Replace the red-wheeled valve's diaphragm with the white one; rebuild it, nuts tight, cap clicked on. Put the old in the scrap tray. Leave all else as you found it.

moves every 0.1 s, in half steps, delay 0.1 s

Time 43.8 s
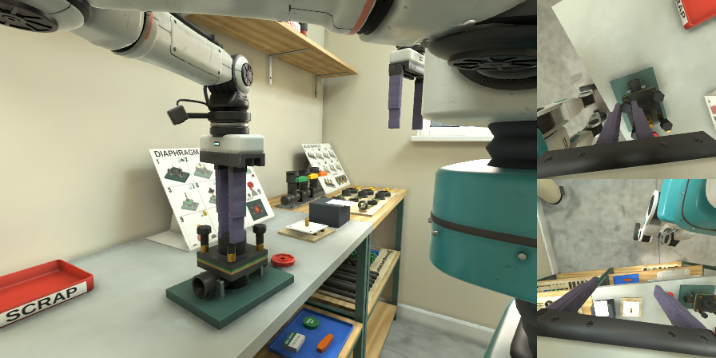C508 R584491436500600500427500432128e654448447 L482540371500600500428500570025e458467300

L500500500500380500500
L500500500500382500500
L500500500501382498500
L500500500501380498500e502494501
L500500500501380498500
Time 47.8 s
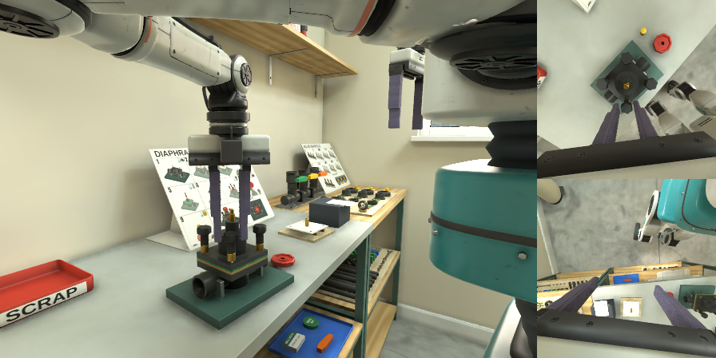C508 R584491436500600500427500432128e654448447 L482540371500600500599500517033e458468300

hold
hold
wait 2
L500500500500450500500
L500500500500400500500
L500500500500382500500e500494497
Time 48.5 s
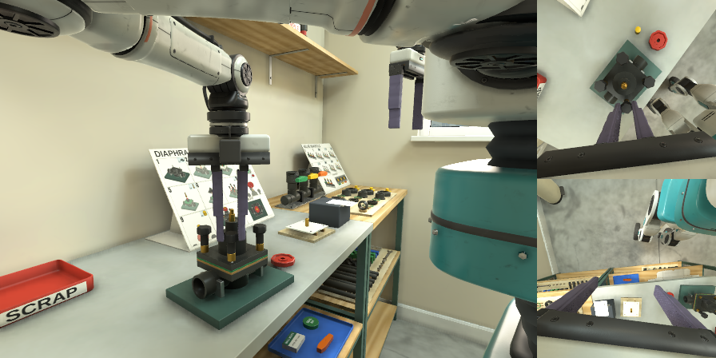C508 R584491436500600500427500432128e654448447 L482540371500600500597500525024e458468300

L500500500500382500500
L500500500500382500500
L500498500500380500500e500494497
L500498500500380500500
L498498499500380500500
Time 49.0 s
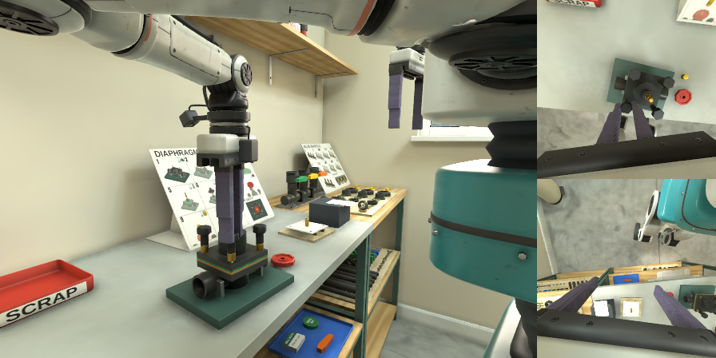C508 R584491436500600500427500432128e654448447 L482540371500600500520500598024e458467300

L498498499500380500500
L498498499500382500500e500496497
L498498499500382500500
L498498499500380500500
L498496499500380500500e502492501
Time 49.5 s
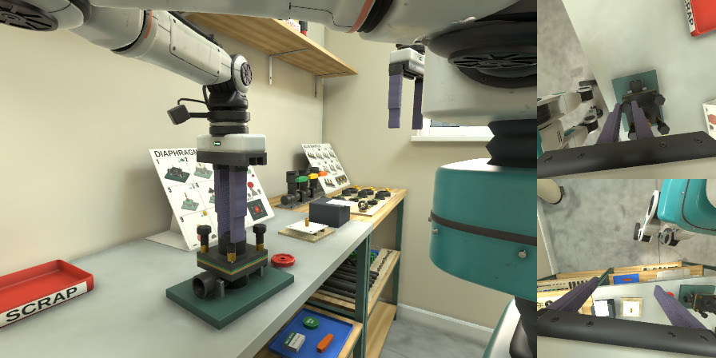C508 R584491437500600500427500432128e654448447 L482540371500600500421500561024e458467300

L498496499500380500500
L498496499500380500500
L498496499500382500500e500494497
L500496500500382500500
L500496500500380500500
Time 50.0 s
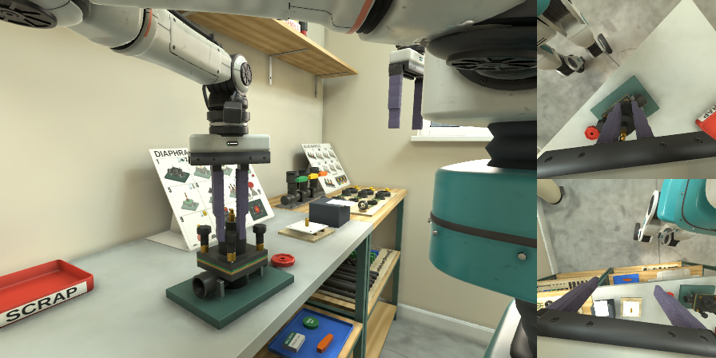C508 R584491436500600500427500432128e654448447 L482540371500600500410500456024e458466300

L500494500500380500500e500494497
L500494500500380500500
L501500498500382500500
L500500500501382498500e501492498
L500500500501380498500
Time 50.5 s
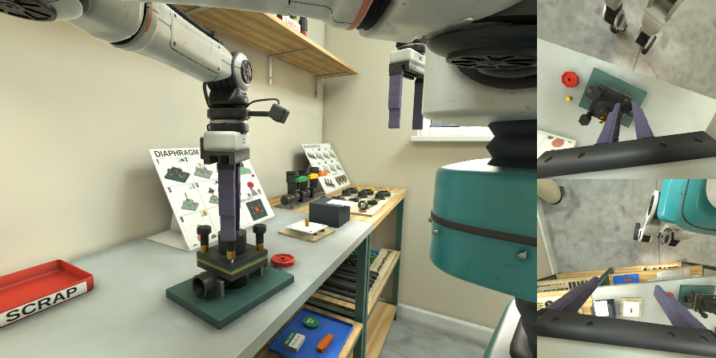C508 R584491436500600500427500432128e654448447 L482539371500600500501500400024e458465300

L500498500500388500500
L500500500500430500500
L500500500
hold
L500500500500500500500
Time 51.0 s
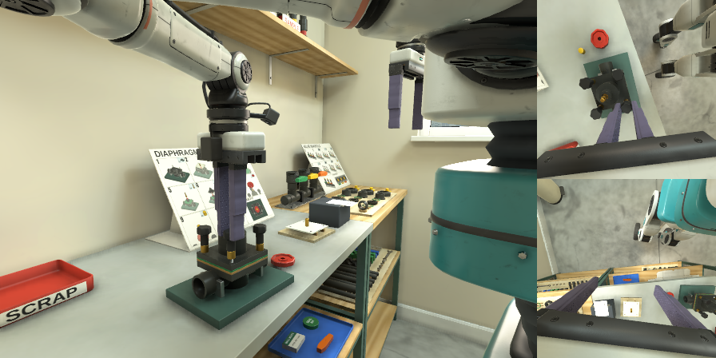C508 R584491436500600500427500432128e654448447 L482539371500600500569500428024e458464300

L500498500
L500490500500508500500
L500478500500520500500
L500470500500540500500
L500466497500560500500
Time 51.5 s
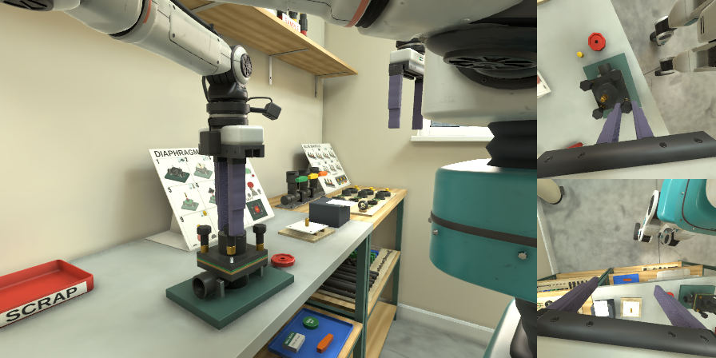C508 R584491436500600500427500432128e654448447 L482536371500600500561500421024e458463300

L497474485499576502500e501488486
L491484472499584502500e500496472
L487496459498592499500e500506456
L485508452498598499500e501508447
L488520457500600500500
